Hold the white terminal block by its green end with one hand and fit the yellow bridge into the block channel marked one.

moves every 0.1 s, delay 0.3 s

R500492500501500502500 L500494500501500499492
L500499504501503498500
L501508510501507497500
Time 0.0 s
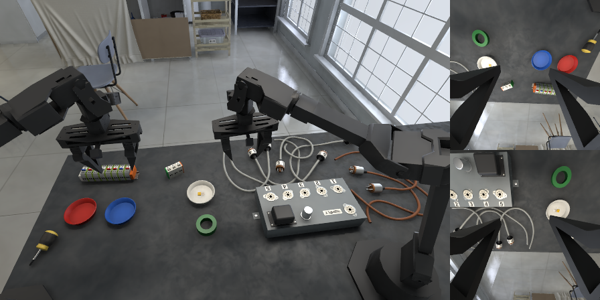C545 R513612358501600499401501486066 L439603340499600499401499487066

L503520521503516495500
L503533533504524493500
L504542544507533490500
L505547553509538489500
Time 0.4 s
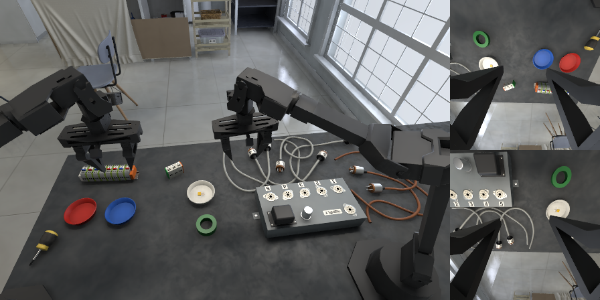C545 R513612358501600499401501486066 L439606342501600500400501495058

L506551559512540489500
L507553563514541490500
L508554564516540491500
L509552564518537493500
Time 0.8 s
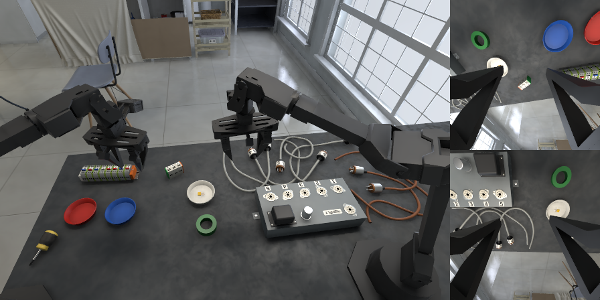C545 R513612358501600499401501486066 L441621358512599505408509538058

L510549557518531494500
L511544548516524496500
L512533535511516497500
L511522523507508498500
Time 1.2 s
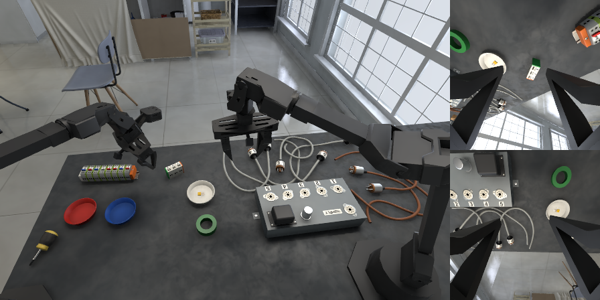C545 R513612358501600499401501486066 L443637375523597513432507573058

L509509514
hold
L505494506503501498500
hold
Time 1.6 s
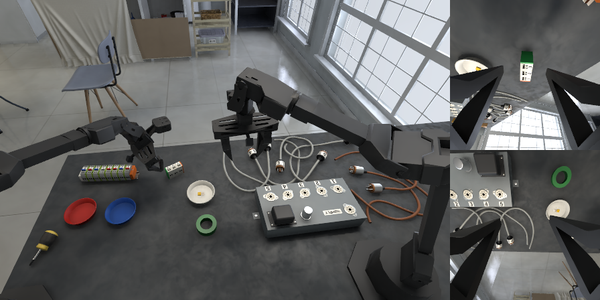C545 R513612358501600499401501486066 L445650385527595517446500584058

hold
L505494505
L507498506503500499492
L511504508
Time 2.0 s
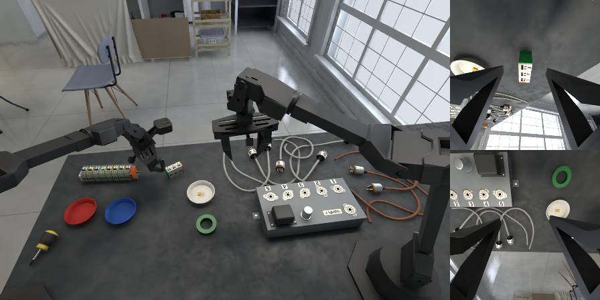C545 R513612358501600499401501486066 L446651385527594518447499585058

L515511510504500498492
L516515511504500498500
L516516510
L513512509
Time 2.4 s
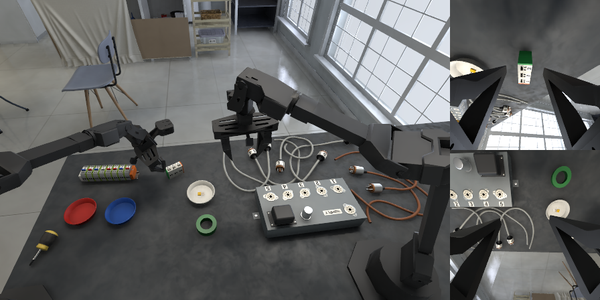C545 R513612358501600499401501486066 L447654386527594518447499585046

L511507508
L508502507
hold
hold
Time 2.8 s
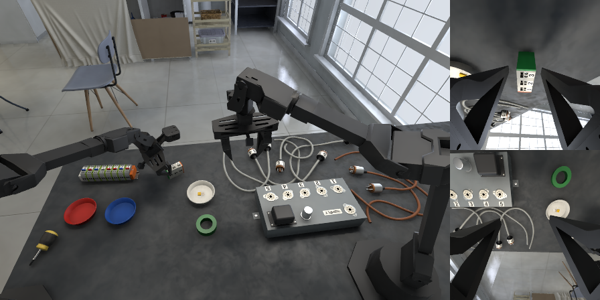C545 R513612358501600499401501486066 L451662388528594520447498585044

hold
L505491505502499498460
L505491505502499498460
L505491504502500498462
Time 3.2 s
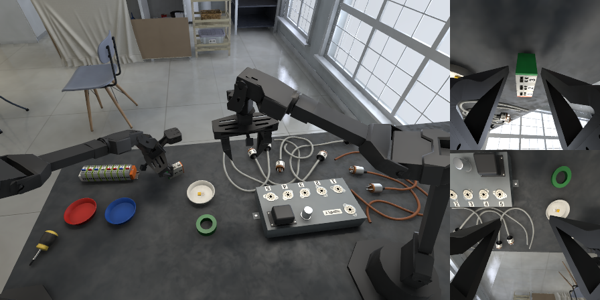C545 R513612358501600499401501486066 L451663389527594520447498585044

L504491504
hold
hold
L503480504504499498500
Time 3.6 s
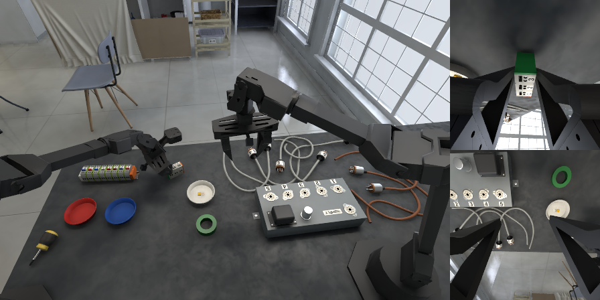C545 R513612358501600499401501486066 L451663389528594520446498584024

L503471504505497497500
L502468501505491497500
L501466498505484497500
L501468494505473496500
L501471492505465496500
L501473491505458496500
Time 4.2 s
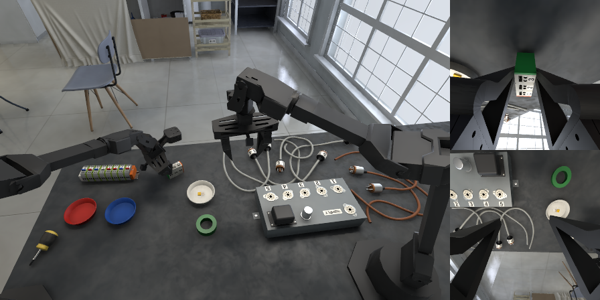C545 R513612358501600499401501486066 L451662389527594521443498582024

L501475491505456497500
L501482492505454498500
L502488493504454499500
L502490494504454499500
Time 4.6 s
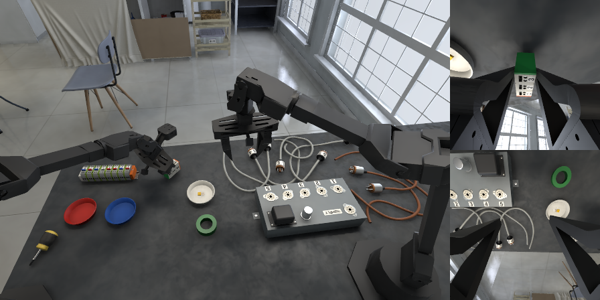C545 R513612358501600499401501486066 L450659386519594530416499555024

L502491496504455499500
L502493497504456499500
L502494498504459499500
L502496500503467499500
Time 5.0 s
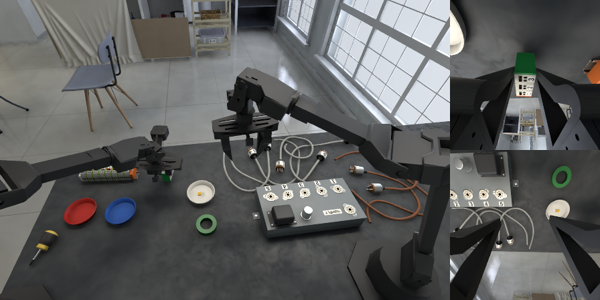C545 R513612358501600499401501486066 L450658382499593537400501495024

L503499501503476499500
L502503503502486500500
L501505503
L502504503
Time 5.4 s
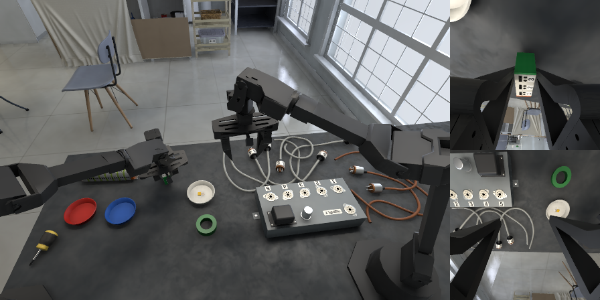C545 R513612358501600499401501486066 L450659380483592535412502452024

L503500503
L503498503
hold
hold
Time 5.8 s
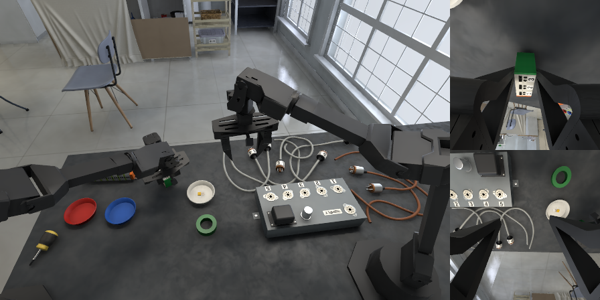C545 R513612358501600499401501486066 L450662380479592533417501444024

L502498502
L502500502501500499518
hold
hold
hold
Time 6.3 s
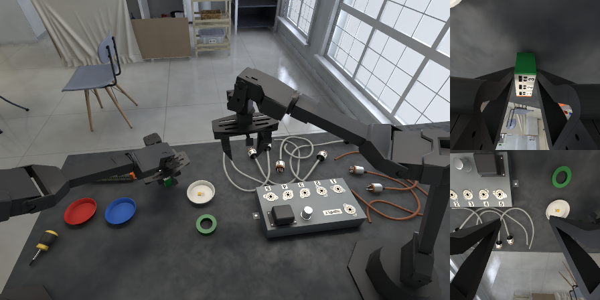C545 R513612358501600499401501486066 L450662380479592534417502444024

hold
hold
L503482503503500497500
L504469504504500496485
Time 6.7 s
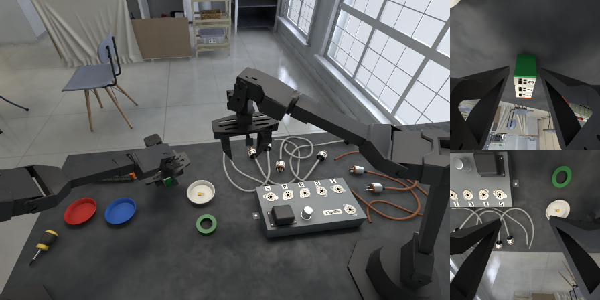C545 R513612358501600499401501486066 L450663380479592533417501444042

L504458504503502496500
L505448503501506496500
L510447501497515495500
L513454499493523494500
L518469497488533493500
L520482495485539492500
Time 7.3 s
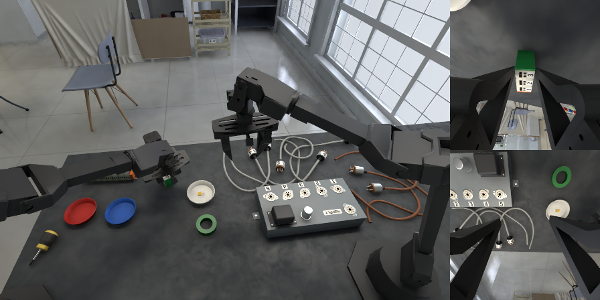C545 R513612358501600499401501486066 L451658380481593533415501448027

L522486495486543489500
L523486495489545486500
L523482494493546484500
L523476493498546481500
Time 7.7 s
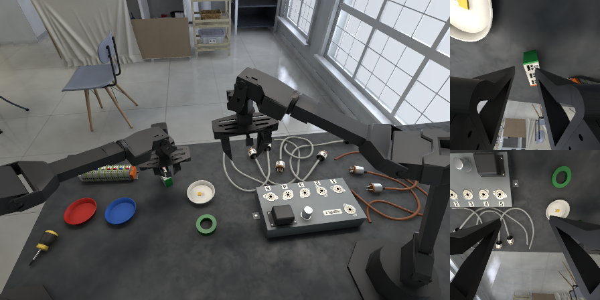C545 R513612358501600499401501486066 L454653378493597523402498479027

L524476493502545479500
L525476494506544477500
L525479494510543476500
L526481494513542475500
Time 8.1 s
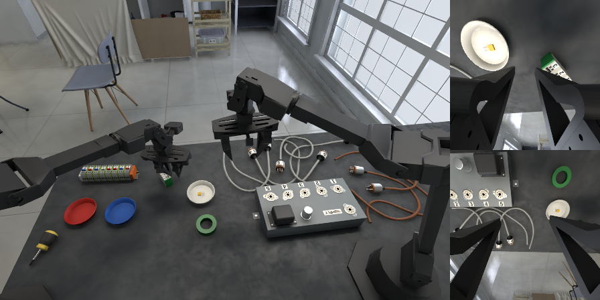C545 R513612358501600499401501486066 L462651374518598506409514538027

L526483493518540475500
L526484493521538474500
L525487493525534475500
L524491494526530476500
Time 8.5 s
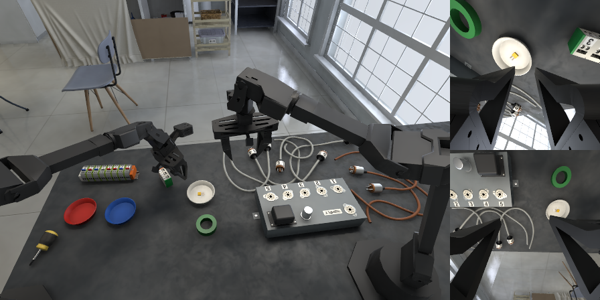C545 R513612358501600499401501486066 L468651372539592499440527575027

L520502494522522480500
L516511495516515485500
L511513496509508491500
L507513498
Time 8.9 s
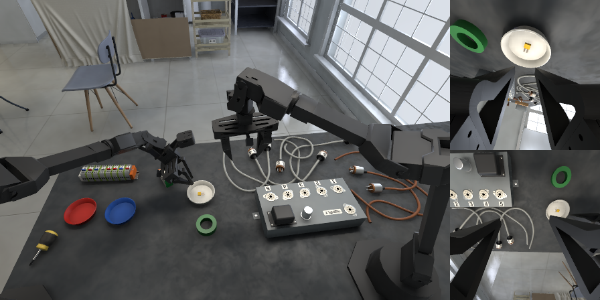C545 R513612358501600499401501486066 L476653369560580496485515598027

L505507499
hold
hold
hold
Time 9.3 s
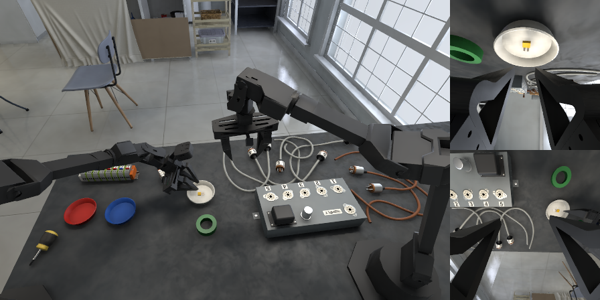C545 R513612358501600499401501486066 L479658367569573498501502600027

L502498500502500499500
L503501499
L503505499503499499500
L504508500503499500500
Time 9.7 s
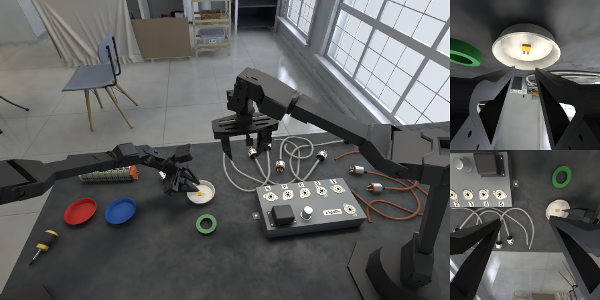C545 R513612358501600499401501486066 L479659367569573498501502600027

L503507501
L503505501
hold
hold
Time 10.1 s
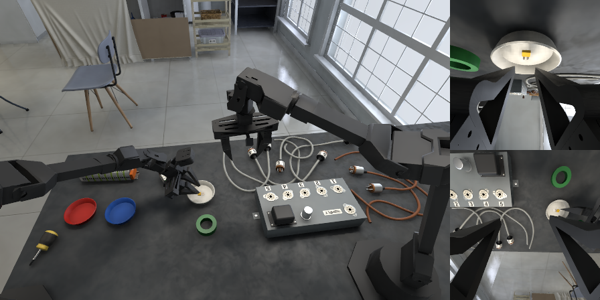C545 R513612358501600499401501486066 L480662367568573500500500600027

hold
hold
L501497501
L500499502501499499500
L499502502
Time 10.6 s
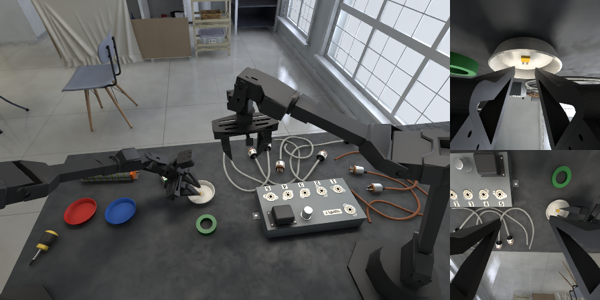C545 R513612358501600499401501486066 L480664367568573500500500600027

L499504503
L499504503
L500504503
L500503503
L500502502500499499500
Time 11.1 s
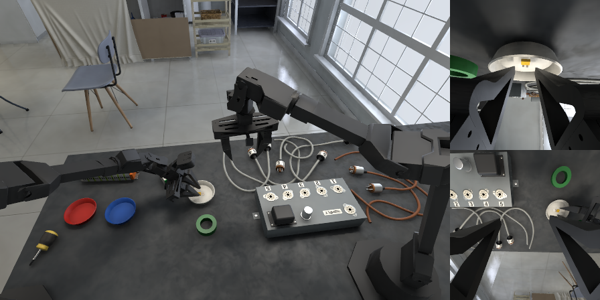C545 R513612358501600499401501486066 L480666367568573501500499600027

hold
hold
hold
L499500501500500500473
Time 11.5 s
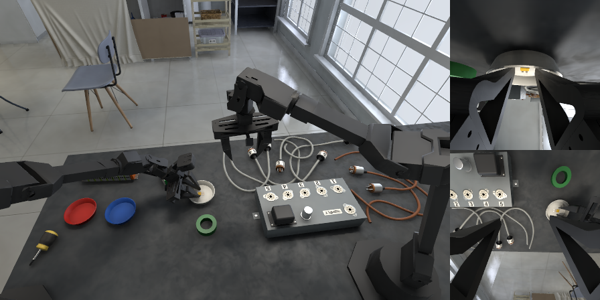C545 R513612358501600499401501486066 L480667367569573501500500600027

hold
hold
L499500501501500500500
hold
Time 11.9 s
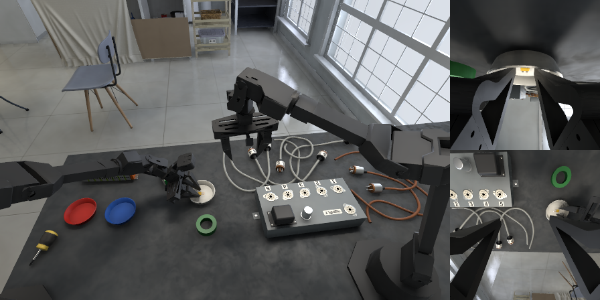C545 R513612358501600499401501486066 L480667367569572501499500600021

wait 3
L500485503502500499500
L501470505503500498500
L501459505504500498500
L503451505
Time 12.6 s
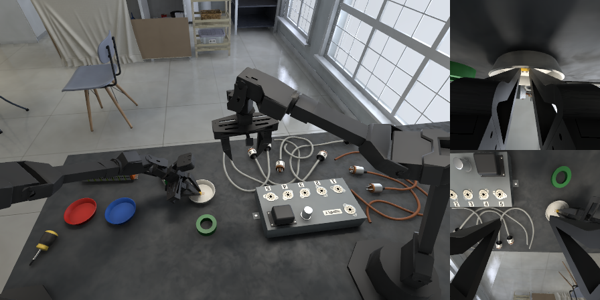C545 R513612358501600499401501486066 L480667367569572501499500600011

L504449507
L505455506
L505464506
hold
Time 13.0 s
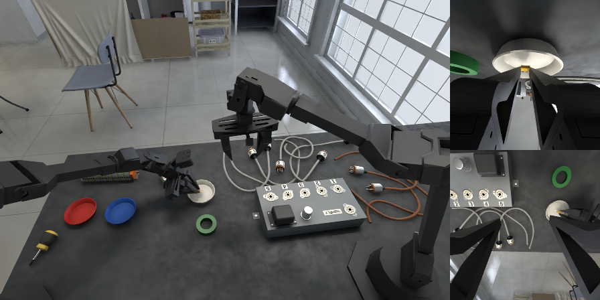C545 R513612358501600499401501486066 L479662367568573501499500600011

L504474505
hold
L504476504503499496500
L501476504500494496500
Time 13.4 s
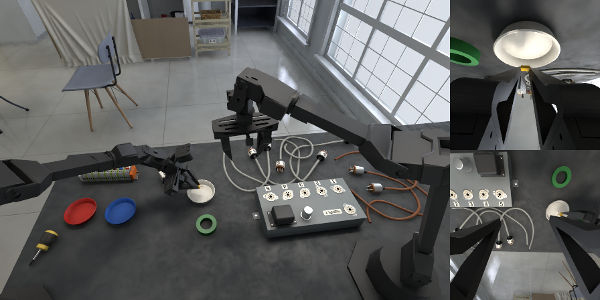C545 R513612358501600499401501486066 L479658368568573501500500600011

L496477504494487495500
L489476506485476495500
R500493500502500502492 L482474509477466494500
R495499501504501501500 L476471512471457493500
R489505503507502501500 L472469513467451492500
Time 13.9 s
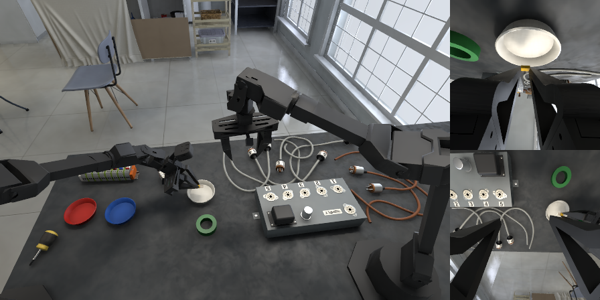C545 R513612358501600499401501486066 L479657367569572502492505600011

R478513504513503501500 L470469513465449490500
R468519506519503501500 L470470513464448489500
R459523507525502502500 L470472512464448488500
R453525507529500503500 L470474511464448487500
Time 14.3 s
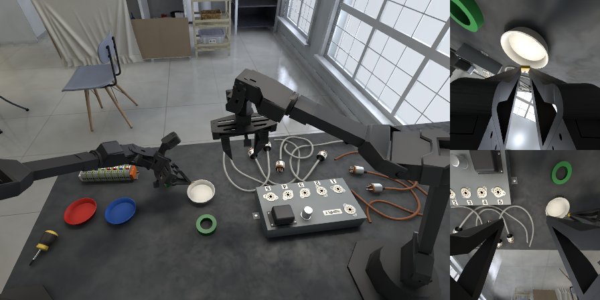C545 R511613359501600503401501488058 L471654370570571509449541576011

R450525508531498505500 L470476510465449486500
R448525509531495506500 L470477510465449485500
R447525511531491508500 L469478510465449484500
R447526513529488508500 L469479510465448483500
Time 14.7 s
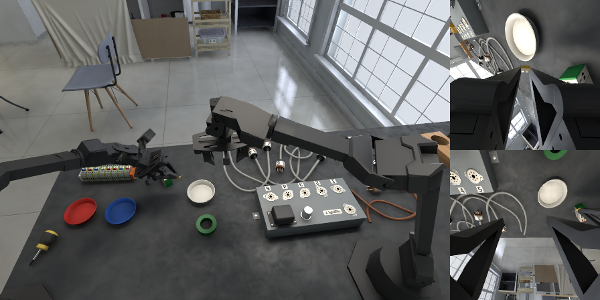C545 R499621362500596529400503492058 L461650373569570519427568510011

R447526513528485509500 L469480511466449482500
R447524512526482509500 L470482511466449481500
R447523511523479510500 L471484510467449479500
R448522511521476509500 L471486510467449479500
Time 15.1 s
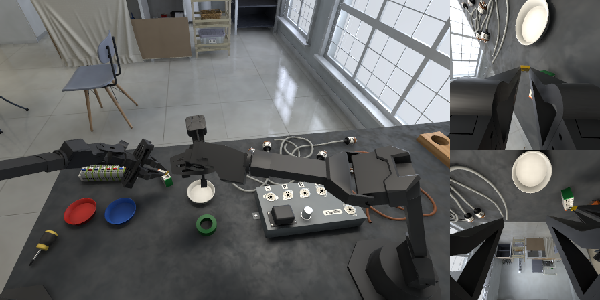C545 R482631365490581557401499484058 L452648375566570528454566441011

R451523512517476508500 L472486509469451479500
R456524512514477507500 L474487510472455480500
R465523511511481506500 L480491511478463483500
R475520510508486505500 L487495512484473487500
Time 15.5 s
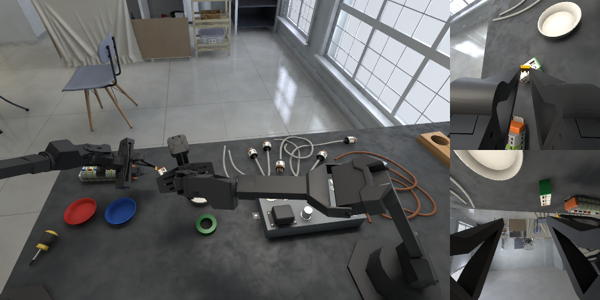C545 R464642368466562571409496459058 L441648378561570537521530407011

R484514507505491504500 L496496510492484492500
R490509505 L501497507497492496500
L503497506
hold
